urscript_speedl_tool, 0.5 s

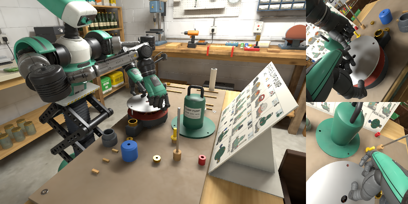R 4 334 655, -16 96 22, 62 27 -74, 28, tips 16 19 106, 16 81 108, 6 43 74, -10 40 66, -21 39 60. L -75 337 755, 10 99 -8, -63 13 76, 26, tips 20 -18 109, 17 -75 107, 6 -43 74, -10 -40 66, -22 -39 60. Base. Camera 1254, -1 43 90, 100 3 0

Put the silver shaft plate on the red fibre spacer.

speedl(in_tool([-0.002, 0.005, 0.019, -0.01, -0.01, -0.01]), a=5) # right
rq_move(220) # right
set_thumb([0.000, 0.000, 0.000]) # right
set_index([0.000, 0.000, 0.000]) # right
set_middle([0.000, 0.000, 0.000]) # right
set_ring([0.000, 0.000, 0.000]) # right
set_little([0.000, 0.000, 0.000]) # right
speedl(in_tool([0.001, 0.002, 0.019, 0.00, 0.00, 0.00]), a=5) # left
rq_move(225) # left
set_thumb([0.000, 0.000, 0.000]) # left
set_index([0.000, 0.000, 0.000]) # left
set_middle([0.000, 0.000, 0.000]) # left
set_ring([0.000, 0.000, 0.000]) # left
set_little([0.000, 0.000, 0.000]) # left
set_base([0.000, 0.000, 0.000])
